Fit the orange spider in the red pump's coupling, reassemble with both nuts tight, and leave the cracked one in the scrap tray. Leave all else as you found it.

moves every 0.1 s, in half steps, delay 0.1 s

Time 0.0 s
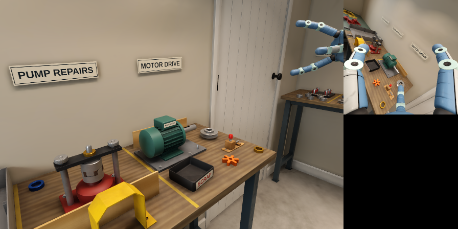C518 R595503398401507512512497599142t500418647i571541647m429541647e609447340

hold
B502503500
B507509500
B512517500
B518524500
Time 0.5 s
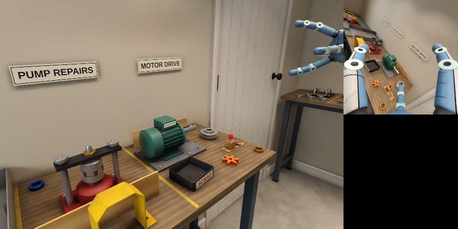C518 R593503398401507512512497599142t500418647i571541647m429541647e607447340

B521528500
B521529500
B519525500
B515521500
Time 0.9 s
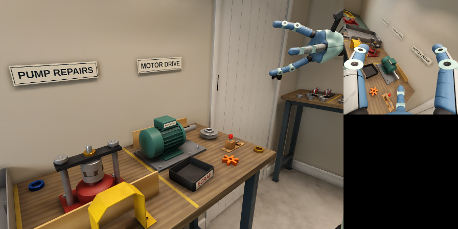C518 R577503398401507512512497599142t500418647i571541647m429541647e593447340

B510513500
hold
hold
hold
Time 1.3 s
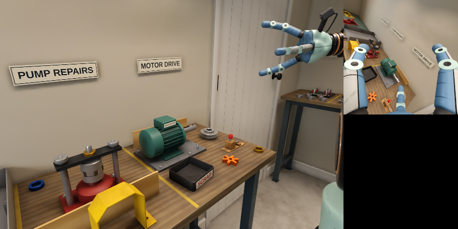C518 R570503398401508512512497599142t500418647i571541647m429541647e585447340

hold
hold
hold
hold
